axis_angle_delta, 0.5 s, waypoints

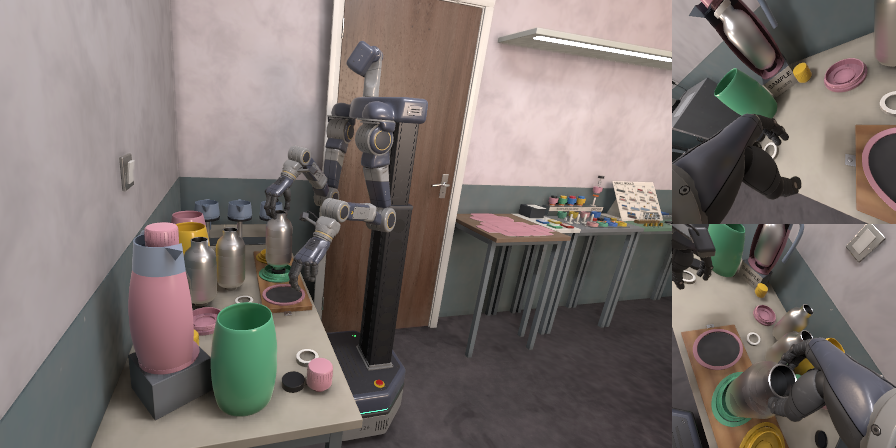R 378 87 267, -3 -2 -100, 82 57 -3, 45, tips 15 16 124, 24 75 125, 6 75 125, -10 44 56, -22 42 50. L 339 420 149, -1 0 -100, -78 -63 1, 58, tips 15 -10 124, 24 -84 125, 6 -84 125, -10 -40 66, -21 -39 59. Base. Camera 542 1388 635, -27 -92 -29, -96 26 8

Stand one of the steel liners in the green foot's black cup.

right position: 2.4 1.7 -1.1; rotation: -0.52 0.85 0.00 8.5; gripper: 3.0; thumb: 0.2 2.1 -0.4; index: -0.1 -1.1 -0.2; middle: 0.0 -1.0 -0.3; ring: 0.0 0.0 0.0; little: 0.0 0.0 0.0
left position: 0.1 0.1 -0.1; gripper: 5.9; thumb: 0.0 0.0 0.0; index: 0.0 0.0 0.0; middle: 0.0 -0.1 0.0; ring: 0.0 0.0 0.0; little: 0.0 0.0 0.0
base: 0.0 0.0 0.0
